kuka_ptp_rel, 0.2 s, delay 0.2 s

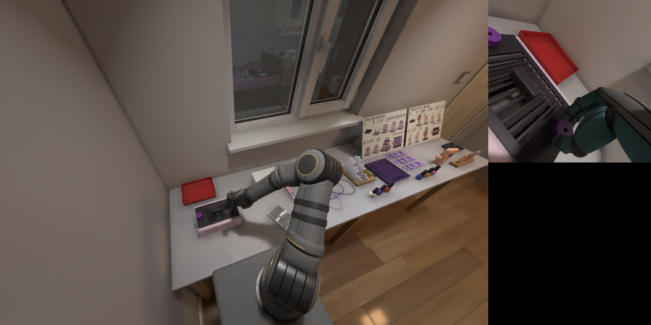R joints 47 48 49 131 39 -29 -69, 453 40 91, 0 0 -100, 99 14 0, 20, tips 13 21 104, 20 53 105, 5 54 106. Torso joints 584. Base. Camera 16 131 820, 68 -24 -70, -33 -94 0

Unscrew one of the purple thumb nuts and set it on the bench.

PTP_REL {A1 -2.61, A2 3.91, A3 -1.60, A4 -10.62, A5 -9.86, A6 20.24, A7 -10.13}
GRIP(5.1)
